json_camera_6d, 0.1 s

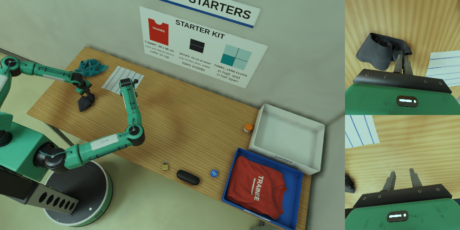R -301 -97 1568, -4 47 88, 92 36 -15, 40. L -648 -165 1694, 5 39 92, 59 -75 29, 4. Base. Camera 2303, 3 -48 -88
{"right": {"position": [-0.301, -0.097, 1.568], "rotation": [0.391, -0.807, 0.442, 0.920, 0.361, -0.154], "gripper": 0.040}, "left": {"position": [-0.648, -0.165, 1.694], "rotation": [-0.805, -0.531, 0.266, 0.592, -0.751, 0.291], "gripper": 0.004}, "base": [0.000, 0.000, 0.000]}

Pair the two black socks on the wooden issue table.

{"right": {"position": [-0.301, -0.097, 1.568], "rotation": [0.391, -0.807, 0.442, 0.920, 0.360, -0.155], "gripper": 0.040}, "left": {"position": [-0.657, -0.158, 1.680], "rotation": [-0.805, -0.531, 0.266, 0.582, -0.795, 0.172], "gripper": 0.000}, "base": [0.000, 0.000, 0.000]}
